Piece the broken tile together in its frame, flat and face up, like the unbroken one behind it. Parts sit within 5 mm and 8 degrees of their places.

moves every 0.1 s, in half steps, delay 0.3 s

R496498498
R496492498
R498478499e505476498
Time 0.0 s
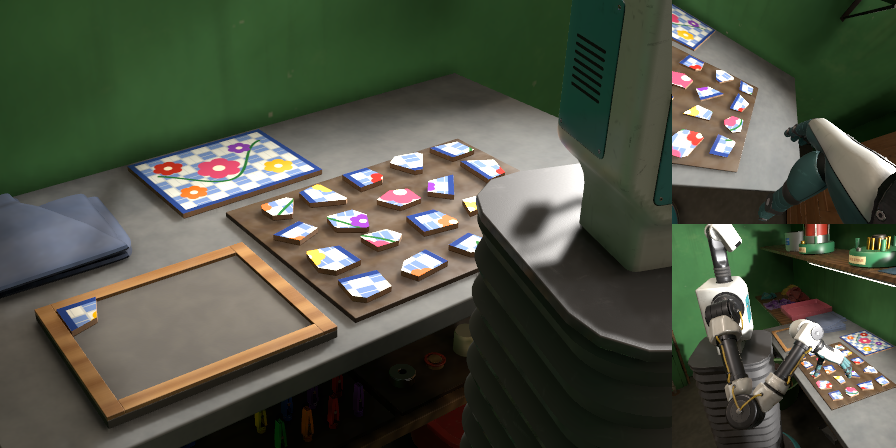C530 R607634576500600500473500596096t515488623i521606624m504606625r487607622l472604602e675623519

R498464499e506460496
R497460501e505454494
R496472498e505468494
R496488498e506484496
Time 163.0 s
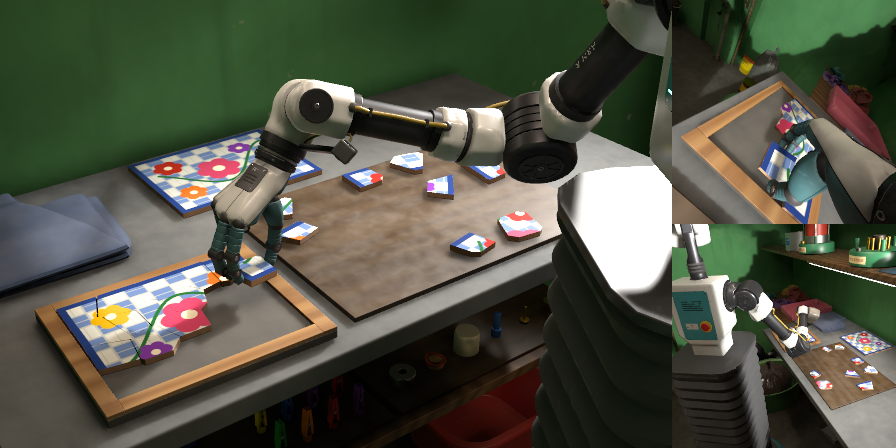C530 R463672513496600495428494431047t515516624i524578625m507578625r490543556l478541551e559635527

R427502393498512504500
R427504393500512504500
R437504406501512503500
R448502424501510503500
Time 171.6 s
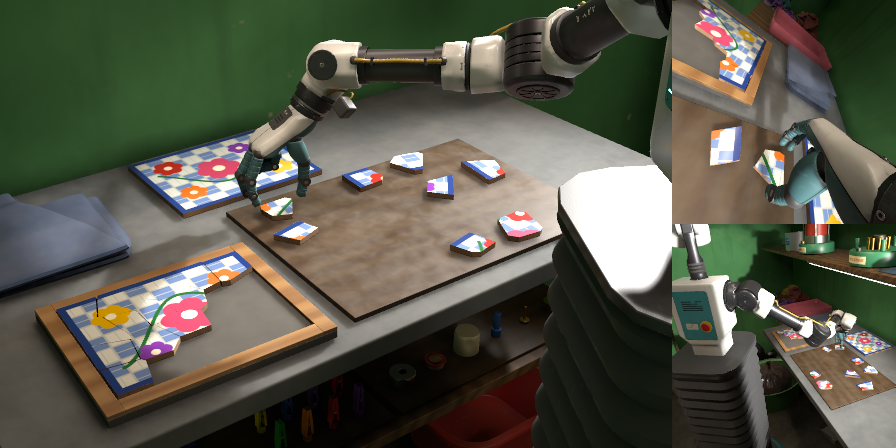C530 R472680580500600500404500470060t515509624i524584625m506584625r490540566l479539560e564615554

hold
hold
R501498498
Rt500512500i499488500m500488500
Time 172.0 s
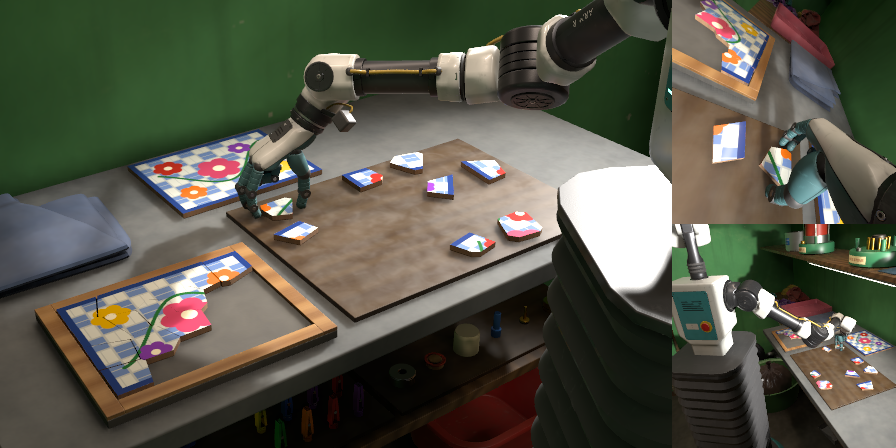C530 R472682580500600500404500470060t515509624i524584625m506584625r490540566l479539560e564615554

hold
Rt500512500i500488500m500488500
Rt500501500i500501500m500499500
Rt500506499i500501500m500498499r500500499l500500498
Rt500509498i499500499m500497498r500500497l501500497
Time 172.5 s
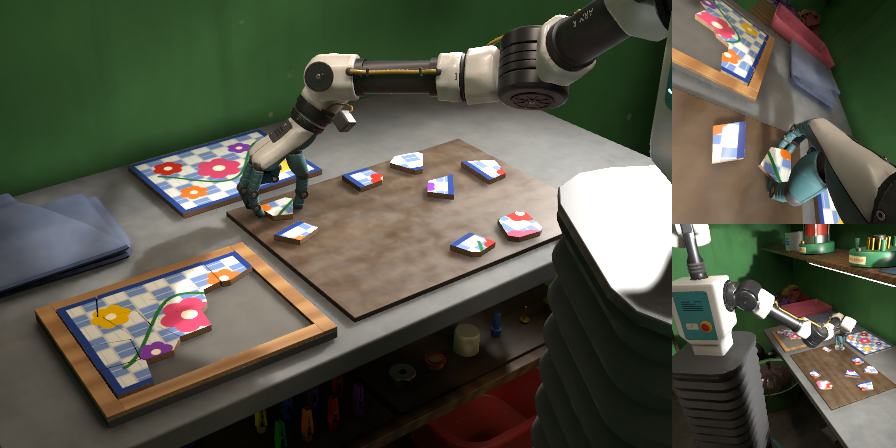C530 R472682580500600500405500470045t515515625i524574626m506577626r490540566l479539560e563615553

R501494498i500498500m500497499
R501490498t500509499i500495499m500494499r500500497l501501497
R501480498r500500497
R501472498m500493499l500500498
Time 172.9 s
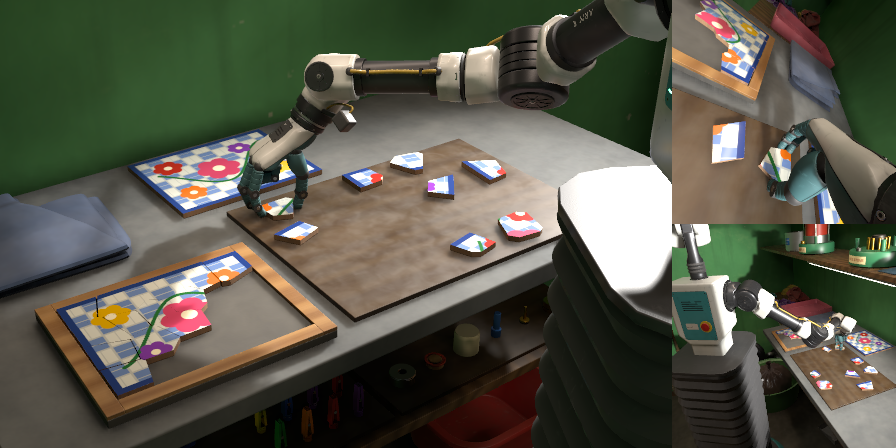C530 R472682580500600500404500470045t515517624i524576625m507578625r490540564l479539558e563615553

R501464498r500500497l500500498
R502462496
R503470497i499497500r500500497l500501498
hold
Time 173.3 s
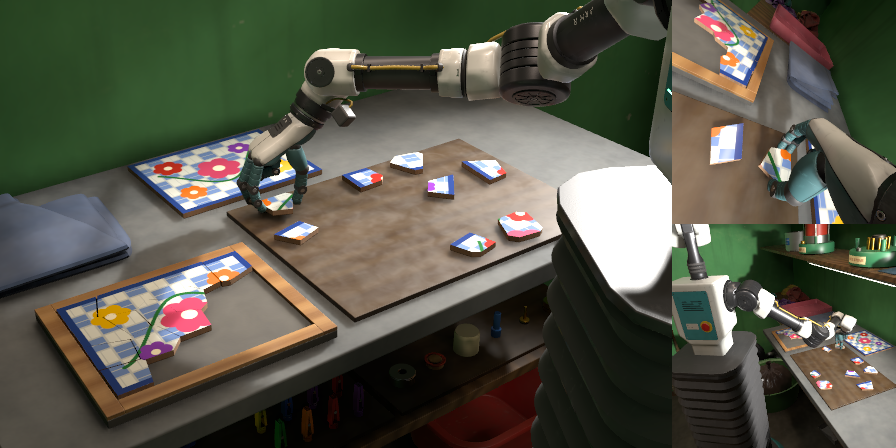C530 R471679581500600500404500470045t515516624i524574625m507577625r491540561l479540555e565614556

R502494496r499501498l500501498
hold
hold
R499492487500508500500r500501499l500501499
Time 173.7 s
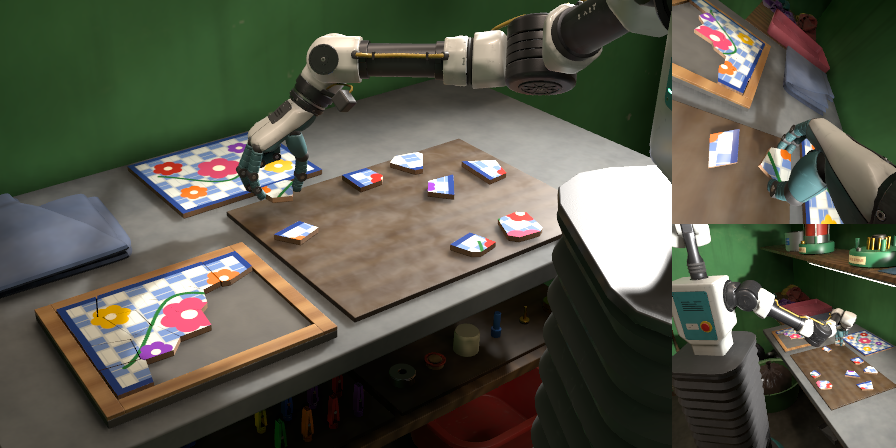C530 R472674580500600500404500470045t515516624i524574625m507577625r490541557l479541552e566612557

R496486474499518502500
R493486457500526504500
R490488443500534504500r500502499
R488490433500540504500
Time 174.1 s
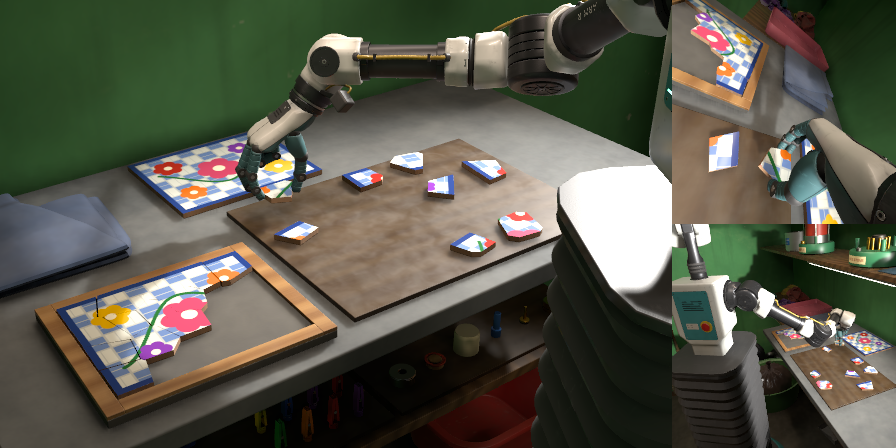C530 R471673578500600500403500476045t515516624i524574625m507577625r490541556l478542551e569613557

R486492428499546506500
R485494425499548506500
R483494420501552507500
R482494418504554506500
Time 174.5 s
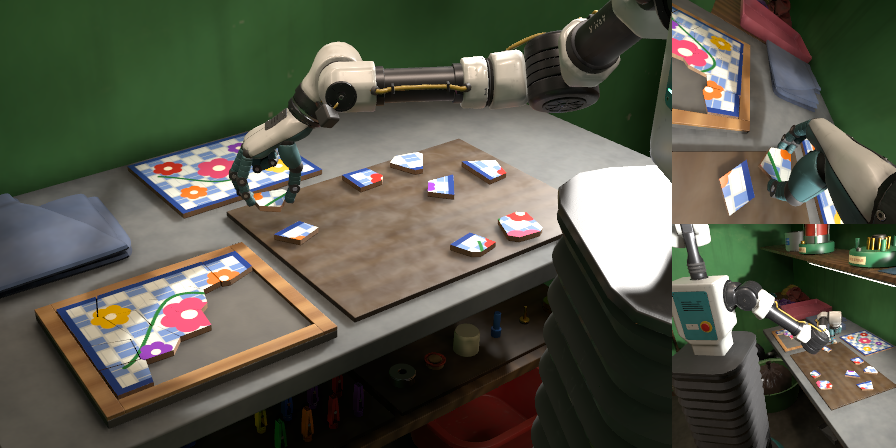C530 R469672565496600501400496504045t515516624i524574625m507577625r490543556l478542551e574620552

R481496415504556506500
R481498410504558506500
R480500408504560506500
R480502403506562505500
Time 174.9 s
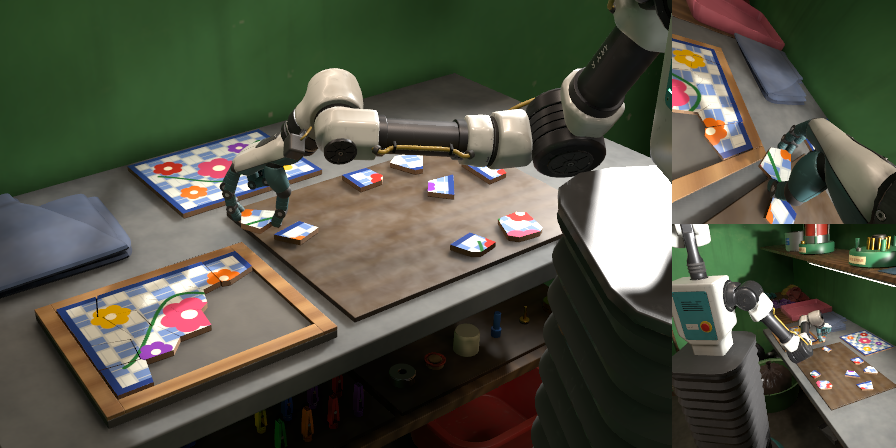C530 R465671549492600504409491541045t515516624i524574625m507577625r490543556l478542551e571636531

R479504401506564505500
R480504408507558503500
R482506422505550502500
R489506445505536502500
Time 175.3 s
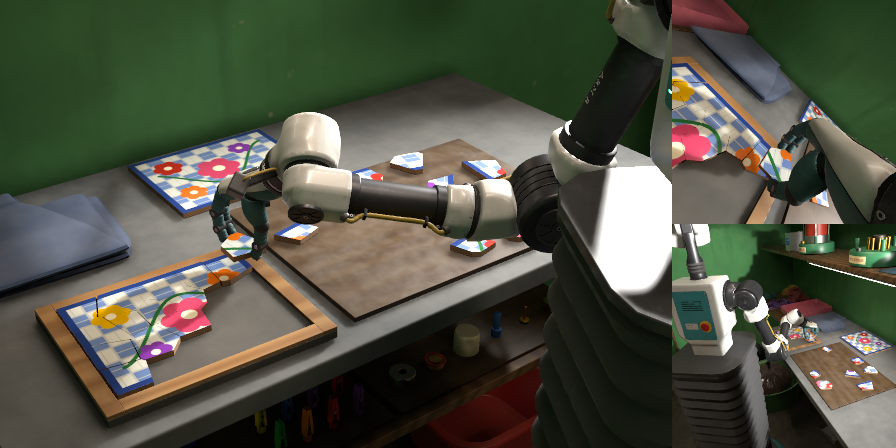C530 R461672529491599510437486576045t515516624i524574625m507577625r490543556l478542551e560642499

R493506466504522502500
R498504484
R501500494500502500500
hold
